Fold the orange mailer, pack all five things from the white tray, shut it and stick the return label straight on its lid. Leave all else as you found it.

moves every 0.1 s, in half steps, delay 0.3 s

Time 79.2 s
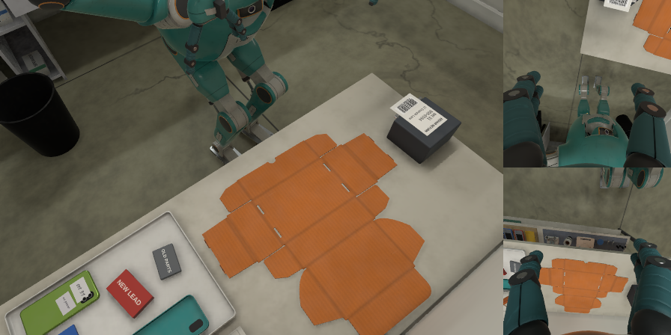C559 R471636407500600501571500570126t500425646i512574647m488574647e399595408 L572626441500600500429500429126t500575645i512426647m488426647e584589512

hold
B501499499
B503495497
B506489494
B509484491
B512479488
B514475485
B515471483
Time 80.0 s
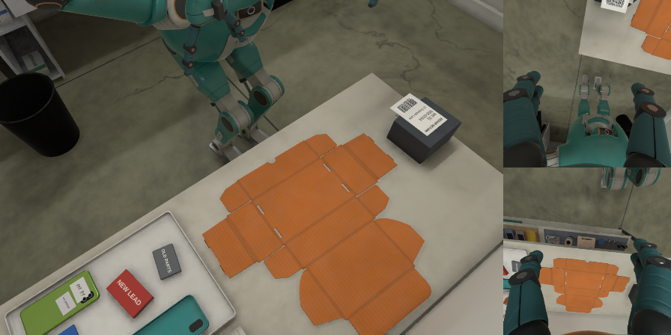C559 R470636405500600500572500570126t500425646i512574647m488574647e397595406 L571626439500600500429500430126t500575645i512426647m488426647e583589509

B517468482
B519466481
B520464479
B520463479
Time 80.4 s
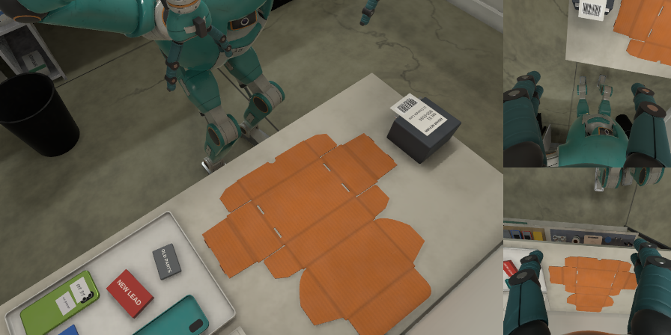C559 R460636391500600500575500566126t500425646i512574647m488574647e386595395 L563626420500600500425500433126t500575645i512426647m488426647e578589486

B520463479
B519464479
B518466480
B517469482
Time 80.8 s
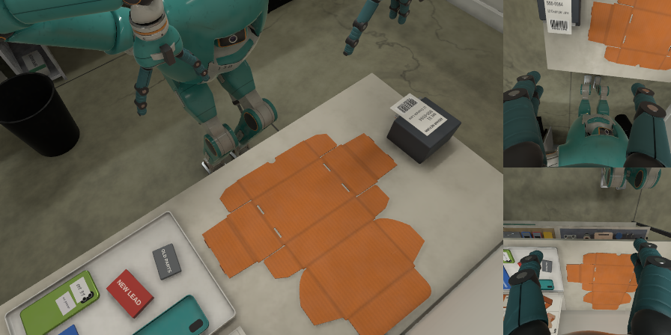C559 R449636376500600501578500562126t500425646i512574647m488574647e377595385 L553626399500600500422500438126t500575645i512426647m488426647e572589468

B516472484
B514475486
B511479488
B508484490
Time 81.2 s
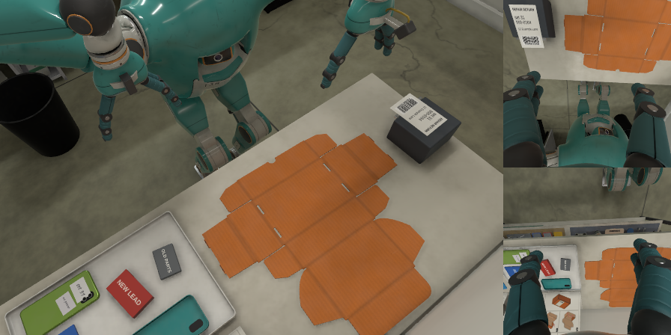C559 R435637361500600501582500557126t500425646i512574647m488574647e364595375 L540626378500600500418500442126t500575645i512426647m488426647e564589445

B506490494
B503495497
hold
hold
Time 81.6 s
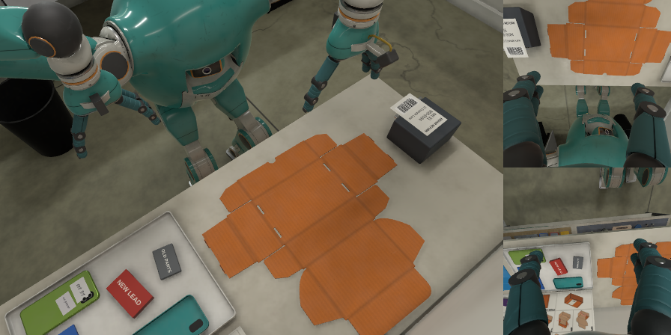C559 R426637352500600501584500554126t500425646i512574647m488574647e356595369 L532626364500600500416500446126t500575645i512426647m488426647e558589431

hold
hold
hold
Rt500498499i500503499m500503499
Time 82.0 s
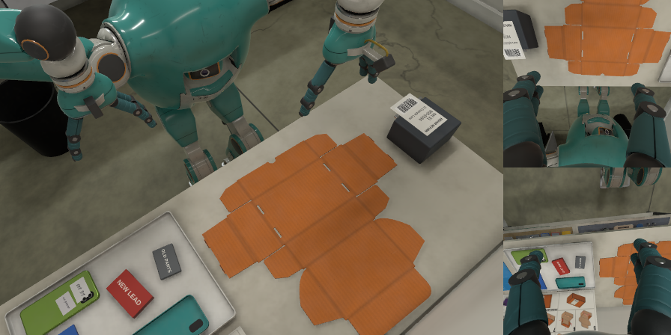C559 R425636351500600501584500554126t500425646i512574647m488574647e355595368 L531626363500600500416500446126t500575645i512426647m488426647e557589430

Rt500490494i500510495m500510495
Rt500481487i500520488m500520488
Rt500477483i500524484m500524484
Rt500481485i500520486m500520486
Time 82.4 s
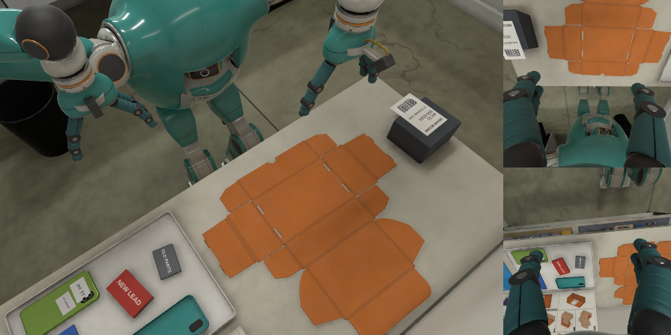C559 R425636351500600501584500554126t500425645i512574647m488574647e355595368 L531626363500600500416500446126t500575645i512426647m488426647e557589430

hold
hold
hold
R504500498t500501500i500499500m500499500 L504506498t500499500i500501500m500501500
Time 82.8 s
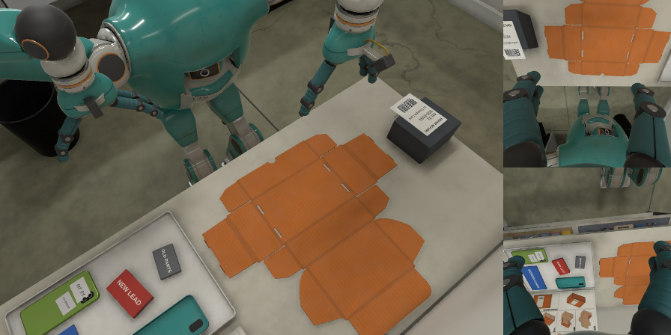C559 R425636351500600501584500554126t500402630i512597633m488597633e355595368 L531626363500600500416500446126t500575645i512426647m488426647e557589430

R524506485t500509508i500490506m500490506 L524534489496500506500t500491500i500509500m500509500
R545512471t500512510i500487508m500487508 L546566481492500510500t500488500i500512500m500512500
R557514462t500512510i500487508m500487508e556458497 L557580476492500512500t500489500i500511500m500511500
R559514462t500513510i500488508m500488508e558474480 L555582477492500514500t500491500i500511500m500511500
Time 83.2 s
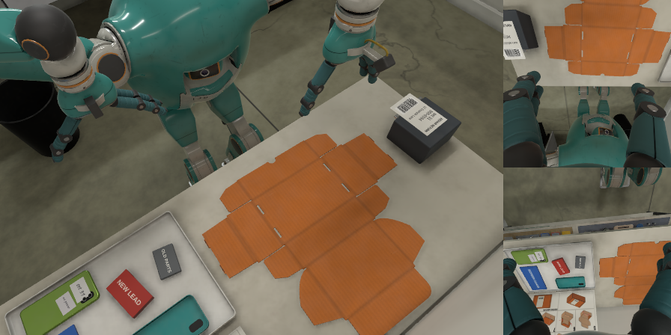C559 R425636351500600501584500554126t500398626i512601629m488601629e355594368 L531626363500600500416500446126t500575645i512426647m488426647e558590429

R555514463t500512508i500488508m500488508e555488469 L553580477490500514500t500493500i500511500m500511500
R555514463t500513508i500489507m500489507e553496467 L553580477490498512500t500494500i500511500m500511500
R555514463t500513506i500489506m500489506e553500467 L555580477490498512500t500494500i500511500m500511500
R555514465i500489504m500489504e553504467 L557582476490500512500t500494500i500511500m500511500
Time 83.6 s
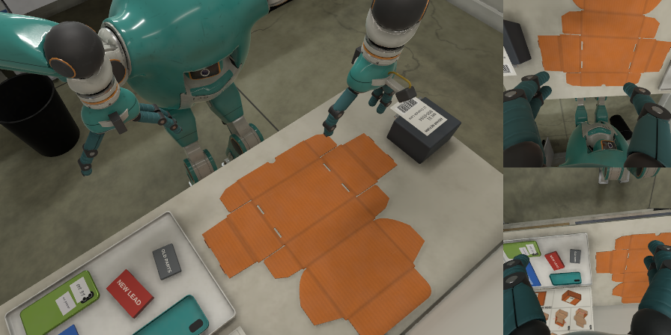C559 R436639344499600501585500553126t500411637i512587638m488587638e366586367 L542642358491599495416490446105t500562646i512440647m488440647e567599432

R555514463t500507501i500489502m500489502e553508467 L555580477490500512500t500493500i500511500m500511500
R555514463t500505500i500487501m500487501e553512467 L553580477490500512500t500492500i500511500m500511500
R555514465t500504500i500488500m500488500e553514469 L555580477490498512500t500491500i500512500m500512500
R551514467t500507500i500489500m500489500e549516471 L551574479492498512500t500491500i500512500m500512500
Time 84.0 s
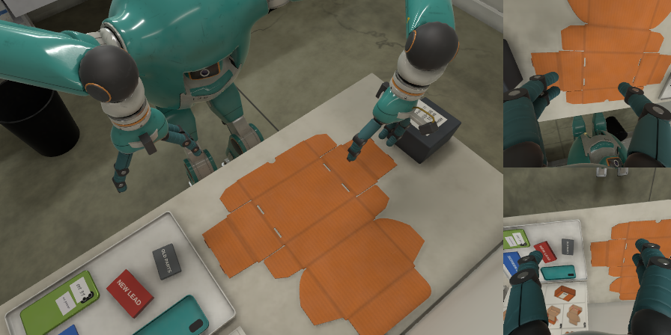C559 R448642336499600501585500553126t500426645i512574646m488574646e379585360 L554660353481598488418478447084t500554646i512453647m488453647e573610434

R531508479t500510500i500489500m500489500e530512481 L532546487t500491500i500512500m500512500
Rt500510500i500489500m500489500 L510516496t500491500i500513500m500513500
Rt500509500i500489500m500489500 Lt500489500i500507500m500507500
R498500500t500508500i500489500m500489500 Lt500488500i500506500m500506500
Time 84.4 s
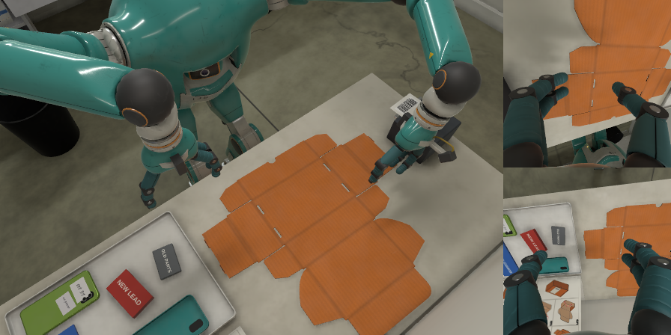C559 R461645327499600501585500553106t500434646i512557647m488557647e392589352 L566678348471594482422466448058t500543646i512468647m488468647e577622433

Rt500508500i500489500m500489500 Lt500487500i500504500m500504500
Rt500509500i500489500m500489500 Lt500496499i500502499m500502499
Rt500509500i500488500m500488500 Lt500492498i500508498m500508498
Rt500510500i500488500m500488500 Lt500495500i500501500m500501500
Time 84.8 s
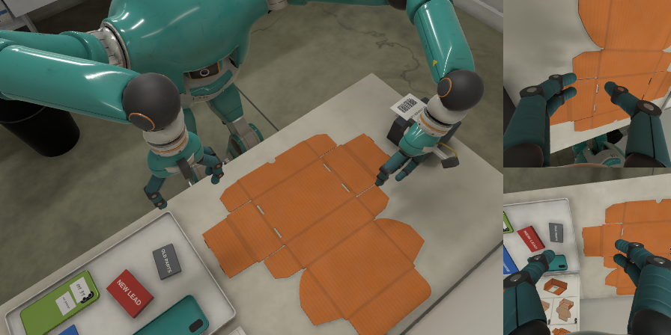C559 R462645327500600500585500553082t500446646i512544647m488544647e392589352 L566679347471594482421466448035t500530646i512478647m488478647e577622433

Rt500509500i500488500m500488500 Lt500491498i500505499m500505499
Rt500509500i500487500m500487500 Lt500500501i500498501m500498501
R496496496500498498500t500512500i500494500m500494500 Lt500499500
R490490490t500512500i500494500m500494500 Lt500501501
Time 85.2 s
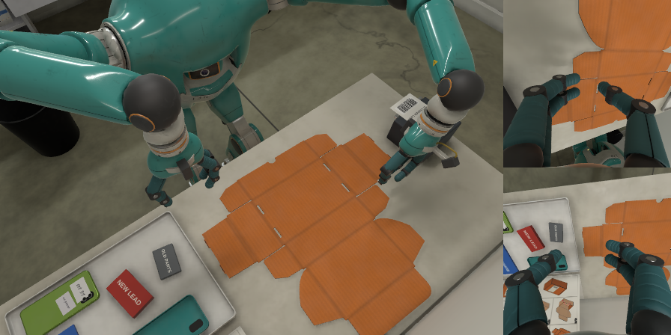C559 R462645327500600500585500553061t500455646i512533647m488533647e392589352 L566679347472594482421466448023t500523645i512483646m488483646e577622433

R482486484498498496500t500513500e482498506
R475484479496496494500t500504499i500497499m500497499e476496509
R469480475496494494500t500509497i500492497m500492497e470500509
R463476469494494492500t500506500i500499500m500499500e464502507
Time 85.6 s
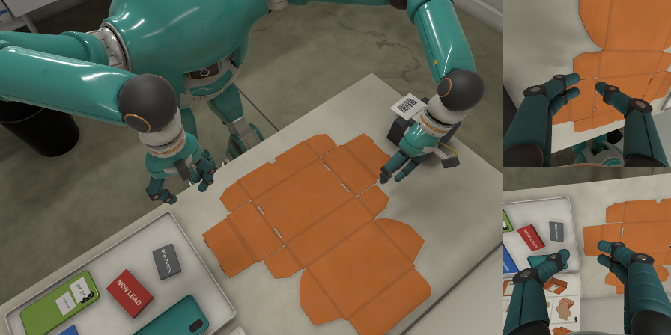C559 R461644326501600500584499554038t500468646i512522647m488522647e390589352 L566679347472594482421466448022t500521645i512482647m488481647e577622433

R457474465494494492500t500509498i500495499m500495499e458504509
R451474463494492490500t500514495i500491497m500491497e454508509
R445476463494490490500t500500501i500503501m500503501e448514509
R439478464494488488500e446518509
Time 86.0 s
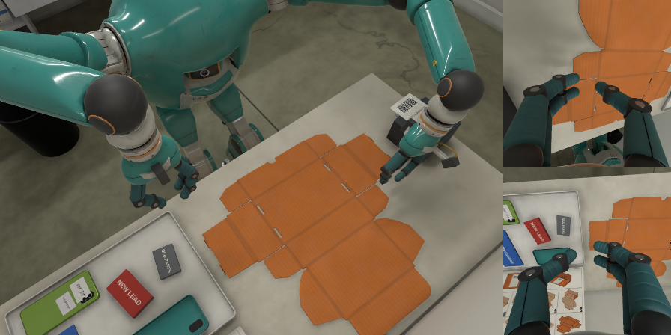C559 R454640321506600497582497557022t500478644i512516645m488516645e384589354 L566679347471594482421466448022t500521646i512481647m488481647e577622433

R437482462494484486500e444522509
R437488462494482486500i500503501m500503501e444530505
R437496464494482486500i500501500m500501500e446536503
R439504466496478484500t500499500e448542501
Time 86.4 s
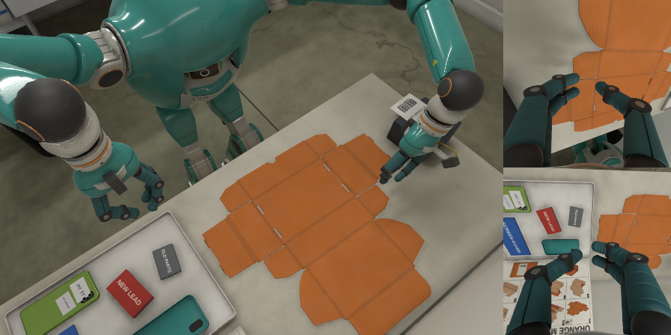C559 R443635312515599493577492564017t500483644i512516646m488516646e373592356 L566679347471594482421466448022t500521646i512481647m488481647e577623433

R445512467496474484500e452550497
R453522469494472484500e458558491
R463532471494470484500e466562487
R477538475494464482500e474566483
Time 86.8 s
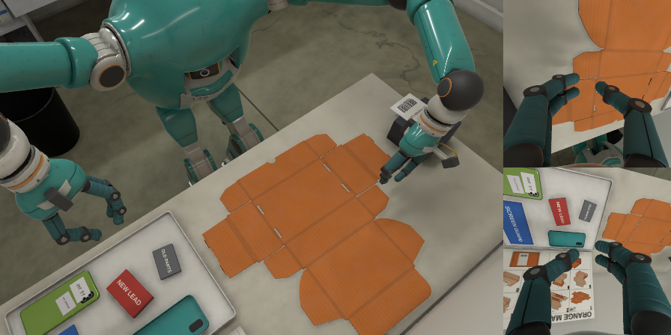C559 R430633305528596493565487575023t500480646i512519647m488519647e360600356 L566679347471594482421466448022t500521646i512481647m488481647e577622433

R491546476492460482500e485566476
R507552478490456482500e497570468
R521558477488452484500e507568466
R543560479484444484500e525568455
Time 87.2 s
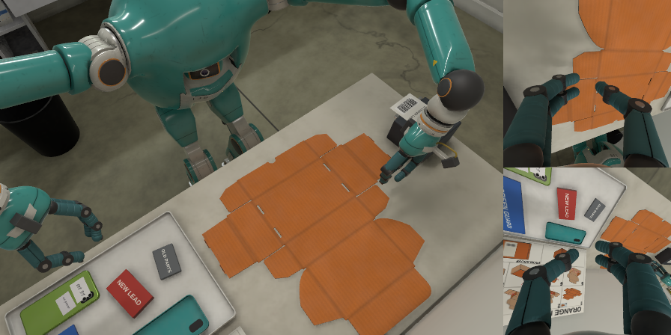C559 R422641298544590498539483591023t500479646i512520647m488520647e352617352 L566679347472594482421466448022t500521646i512481647m488481647e577622433

R558566482482440484500e535564455
R568566484478436485500e545560455
R576562488474434487500e551548457
R584556494470436489500e555538463
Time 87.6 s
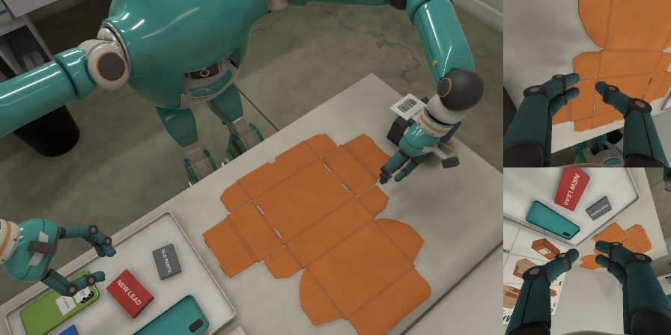C559 R427651294553584507505489599024t500479646i512520647m488520647e354629346 L566679347472594482421466448022t500521646i512481647m488481647e577622433

R588552500470436489500e563536462 L500502500
R588544502468436489500e567522464
R588542508468436493500e567516470
R588534512468436493500e571508472
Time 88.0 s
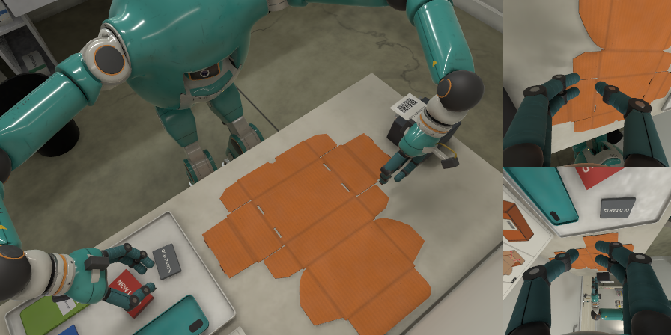C559 R447666292555581519452512587024t500479646i512520647m488520647e370642334 L566679347472594482421466448022t500521646i512481647m488481647e577622433

R586528516468438493500e573504474
R582522516468440495500e568496482
R576518518470442495500e568494484
R573514520472446497500e564490488
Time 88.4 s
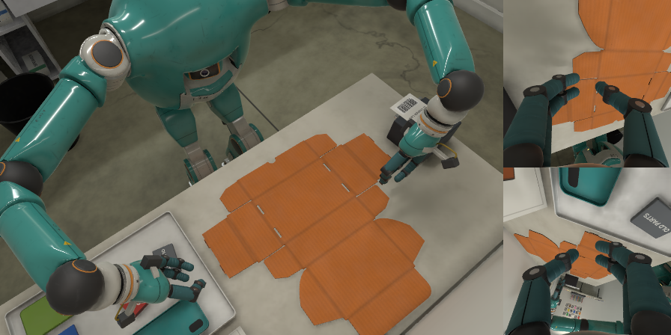C559 R463674293550583525422530555024t500479646i512520647m488520647e381644329 L566679347472594482421466448022t500521646i512481647m488481647e577623433

R565512520472450499500e560486490
R559506518474452499500e556486495
R550504517478456499500e550484497
R544502515480462499500e542486499
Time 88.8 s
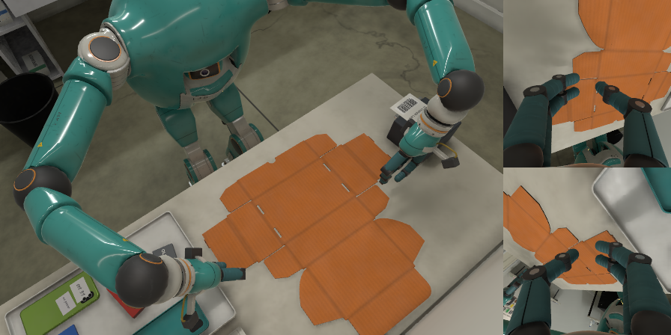C559 R482678298540588526409541503024t500479646i512520647m488520647e400642325 L566679347472594482421466448022t500521646i512481647m488481647e577623433

R538500513482466500500e538484501
R532498511484472500500e532486501
R526500509486478500500e524490501
R520500505490482500500e520488501
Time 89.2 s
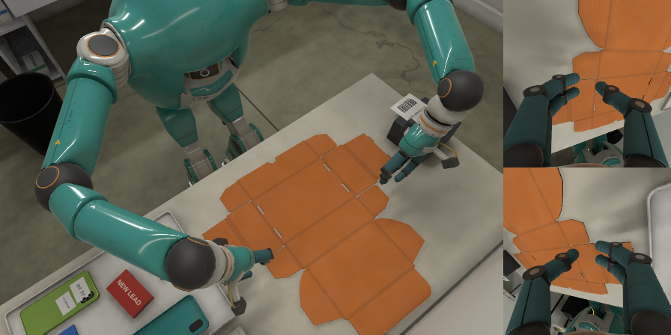C559 R491679301534591523413540471024t500479646i512520647m488520647e408640324 L566679347472594482421466448022t500521646i512481647m488481647e577623433

R512498504494488500500e512494502
R506498502496494500500e508498500
hold
hold
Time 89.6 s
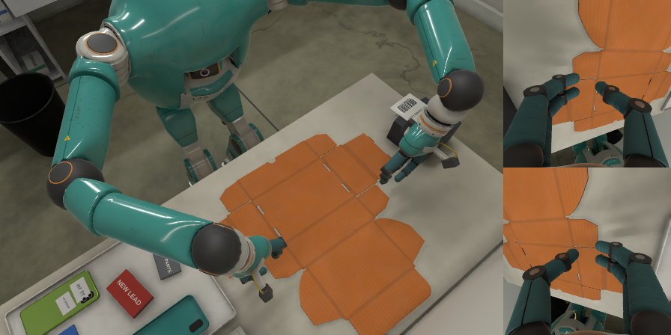C559 R497679303529594519420535452024t500479646i512520647m488520647e414637325 L566679347472594482421466448022t500521646i512481647m488481647e577622433

R500500500
hold
R500508500 L500508500
R500540498 L504544500498500500500
R502570496500498500500 L506576500
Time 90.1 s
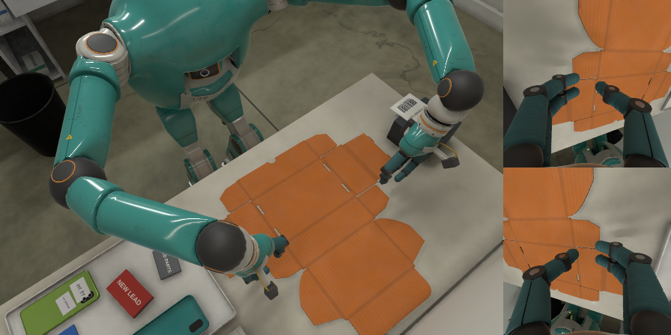C559 R498679303529594519421534449024t500479646i512520647m488520647e415637325 L566679347472594482421466448022t500521646i512481647m488481647e577623433

R502566496 L506574498
R502542498 L502550498
R500518502 L498522500
L498506500
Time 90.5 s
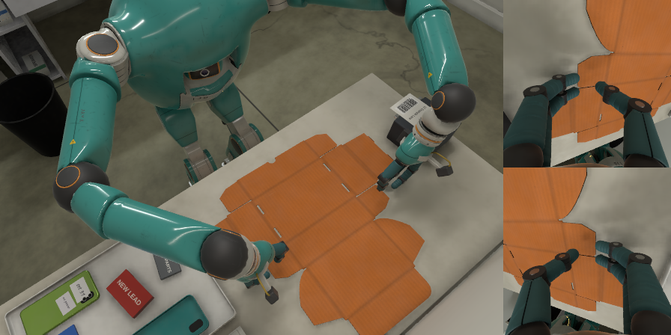C559 R498689302528594519422534448024t500479646i512520647m488520647e415641325 L567690347471594481422466448022t500521646i512481647m488481647e578627433

hold
hold
R512504508 L488504492
R522508513 L478506485
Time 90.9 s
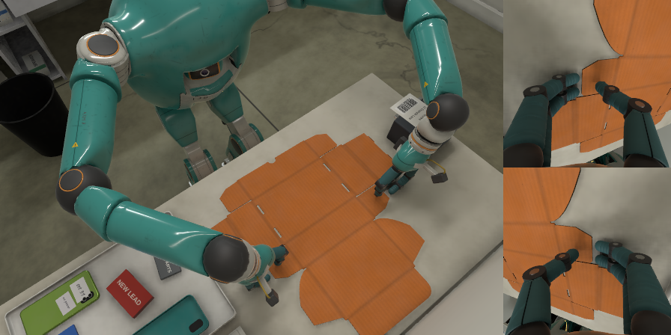C559 R498692302529594519422534448023t500479646i512519646m488519646e414643325 L567694347471594481421466449022t500521646i512481647m488481647e578630432

R520508511 L482506488m500499500
R512506506m500501501 L490504494
R508498504 L492498494
R508488504 L494486496e498488498
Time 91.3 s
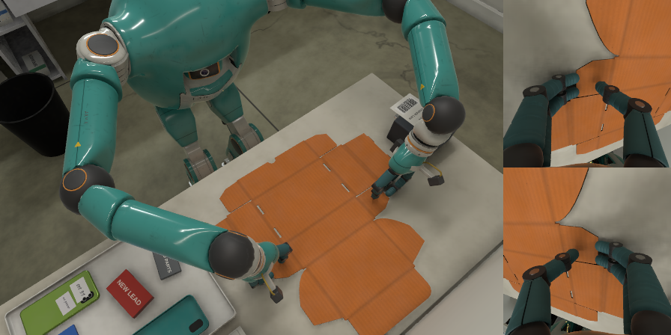C559 R500692304528594518421534448024t500479646i512520646m488520646e416643325 L565694345472594481421466448023t500521646i512480647m488480647e577630431

R508478506m500497500 L492476494i500503499m500503500e498484498
R510468508i500496500 L490468494i500504499m500504499e496486498
R520460513i500495499m500495499 L480462489e492482492
R533458521i500494499m500494499 L469458481i500506498m500506498
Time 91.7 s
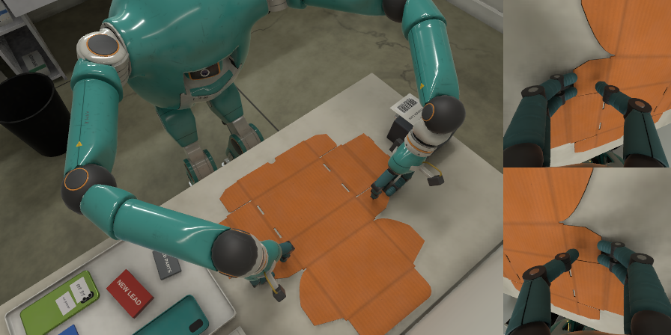C559 R501691304528594518421533448027t500479646i512523647m488523648e417643325 L564692345472594481421466448026t500521646i512478648m488478647e577629430

R543464529i500492498m500492498 L457464473i500507498m500507498
R551474533i500490497m500489497 L451474467i500509498m500509498
R557492537i500488497m500487497 L445492465i500509498m500510498
R559510538i500490498m500489498 L447510465500502504500i500506499m500507500
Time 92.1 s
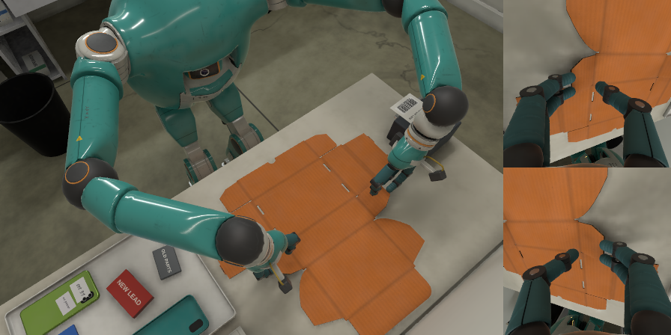C559 R504682306528595518421533448030t500479646i512526648m488527648e420639325 L561684343473594481421467448028t500521646i512475648m488475647e575625429

R553522535506500496500 L451520467498502506500
R545524529508500490500i500503502m500503502 L455522471494500508500i500497502m500497503
R539530523512500482500i500506503m500505503 L461530475490500516500i500494503m500494503
R533538519515502476500i500507503m500507503 L469538479485500524500i500494503m500493503
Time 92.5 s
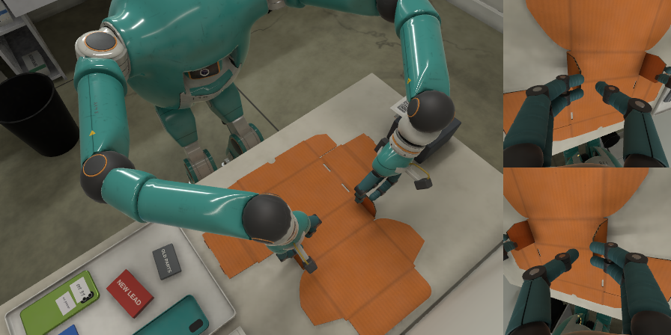C559 R516678314528594518422534448015t500479646i512511644m488511644e428636327 L550680336471594481421465449015t500521646i512488644m488489644e571623422

R522546513517502474500i500507502m500507502 L482546486483500526500i500494502m500492502
R512544508517500474500i500507501m500507501 L490546492483498526500i500495501m500493501
R504530504512500482500 L494532496486498518500i500497500m500494501
R498512500i500504501m500502500 L500510500i500499500m500496500
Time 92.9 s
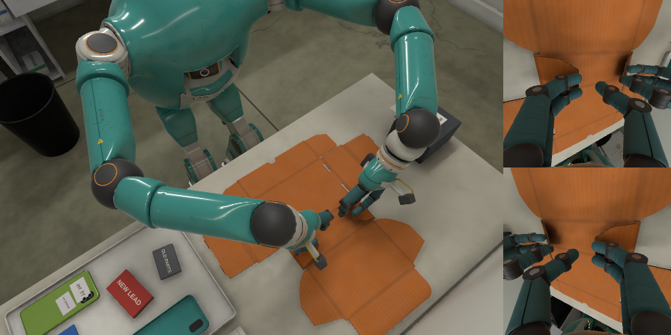C559 R524685319541587527427549452019t500479646i512515646m488515646e430643327 L542687330459587473427451453019t500521646i512484647m488485647e570629420

R488484494494500510500m500503501 L510482508506500492500m500495501
R476454485487500522500i500505502m500504502 L524452515515500480500i500498500e490442492
R465426477485500524500i500504501m500502501 L537428523515500476500i500499500m500496501
R453426477487500522500i500501500 L539426535515500478500m500501500
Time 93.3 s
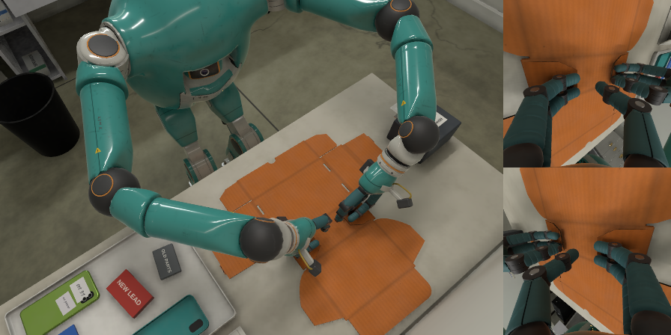C559 R524688319547582531431557455023t500479646i512519647m488519646e426649327 L542690331452582468431443455022t500521646i512481647m488480647e573635424

R440444494488500516500i500498499m500499499 L529446555512500482500
R426468516492500512500 L514468576508502488500m500503499
R421490538496498508500e420486490 L496492590506502494500
R421506552498498504500e410490494 L484508592504500498500
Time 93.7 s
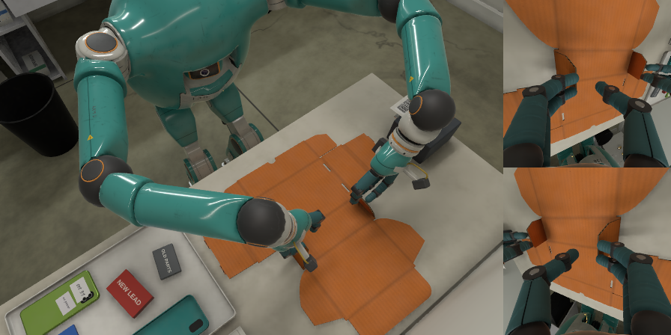C559 R513674315534591522424540450025t500479646i512522647m488520647e424637326 L549676339467591477423460450024t500521646i512480647m488479647e573622427

R421516558 L478518595502500498500
R423514558500500502500 L478518595
R423516558 L478520595502500500500
R423514558500500502500 L478516593502500500500
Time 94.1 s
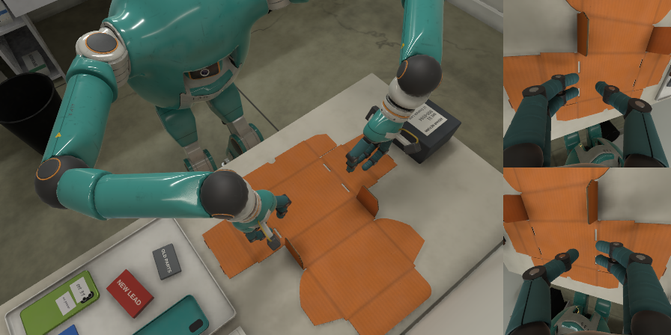C559 R496675325531593519422536448024t500479646i512520647m488519646e405634325 L547677359470593479422464449023t500521646i512480647m488480646e580618444

R421516556 L478516593502500498500e508492578
R429516552 L480516589
R457510533 L487510554502502500500
R486502512500498502500
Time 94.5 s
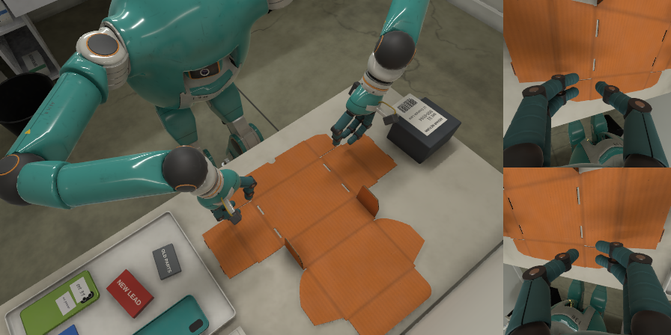C559 R478679338529594519422535449024t500479646i512520647m488519646e387634327 L543681379471594480422465449023t500521646i512480647m488480646e584618462

L500502500
hold
R498506500 L500506500
R496536500e490504502 L500536500
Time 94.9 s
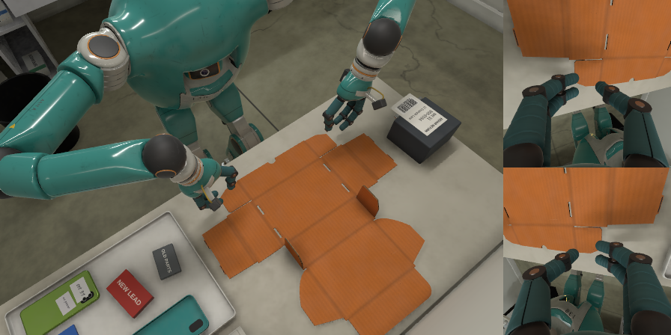C559 R473680342529594519422534448024t500479646i512520647m488519646e381633329 L541682386471594480421465449023t500521646i512480647m488480646e584618468

R494568498 L500566502
R496564498 L500564502
R500544502 L496544500
R510522510 L486520492
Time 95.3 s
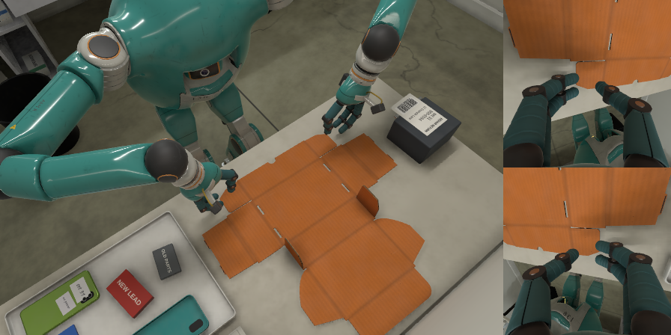C559 R472685342529594519422534448024t500479646i512520647m488519646e381634329 L541687387471594481421465449023t500521646i512480647m488480646e584619467

R520506515 L478508487500498500500
R518502512 L482506488
R512500506 L490504494m500499501
R508494504i500497500m500497500 L492496496i500501501m500501501
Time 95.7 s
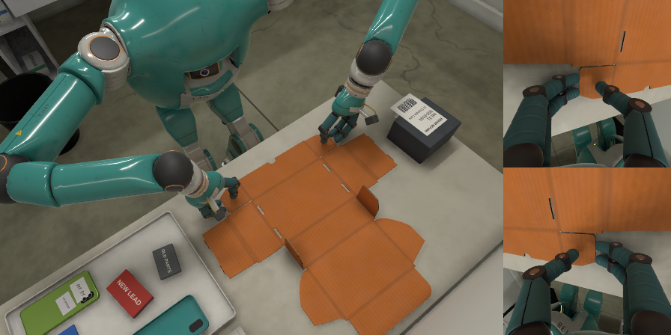C559 R473693343529594519422534448023t500479646i512519646m488519646e381637329 L539694386471594480421465449022t500521646i512482646m488482646e585622464

R506484504i500495500m500495500 L492486496m500502501
R506474504 L492476496i500503500
R510466506i500493499m500493499 L490468494i500505499m500505500
R520460513i500492498m500492498 L480462487i500506499m500507499e494480486
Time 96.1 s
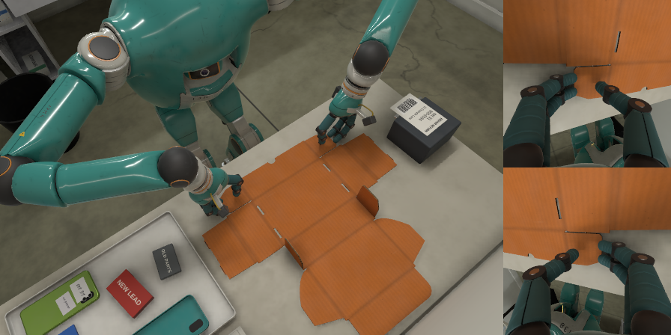C559 R475692344528594519421533448028t500479646i512524647m488524647e383638328 L538693385472594481421466448026t500521646i512477647m488477647e585622462

R531458521i500491498m500491498 L469458479i500508498
R543464527i500490497m500490498 L459462473i500511497m500511497
R549474533i500488497m500488497 L451472467i500514497m500514497
R555492535504500496500i500488497m500488498 L445490463i500517496m500517496
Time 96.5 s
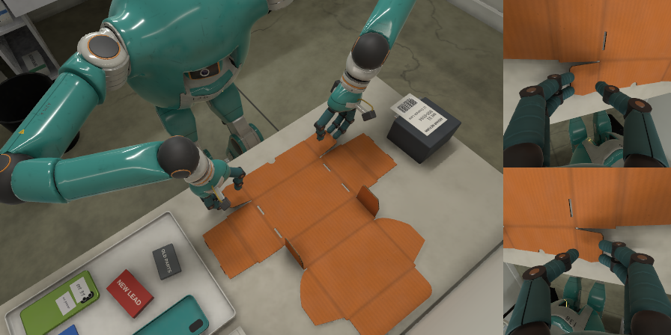C559 R477684345527594518421533448029t500479646i512525648m488525648e385636328 L536687384472594481421467448031t500521646i512473649m488472649e584619462

R553508533m500494499e550506491 L443508461i500515496m500516497
R547506529504500494500i500502501m500502501 L451506467496500506500i500501500m500501500e489496458
R543508531506500490500i500506501m500505501 L455508473492500510500i500495501m500495501e491498468
R539520525510500482500m500506502 L463520475488500516500e504518488
